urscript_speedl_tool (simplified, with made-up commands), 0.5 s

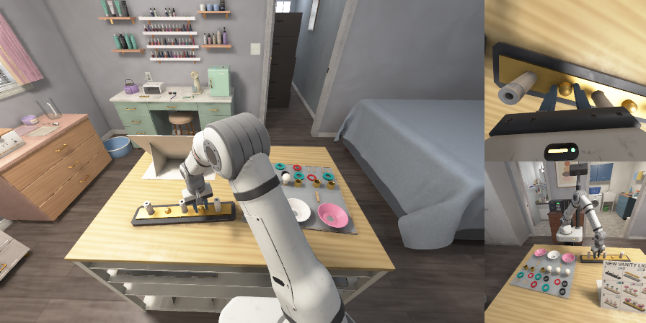R -179 651 480, 0 100 0, -90 0 -43, 33. Base. Camera 1514, 0 63 78, 100 0 0

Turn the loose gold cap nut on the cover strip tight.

speedl(in_tool([0.000, -0.002, 0.001, 0.00, 0.00, -0.01]), a=5)
rq_move(212)
set_base([0.000, 0.000, 0.000])
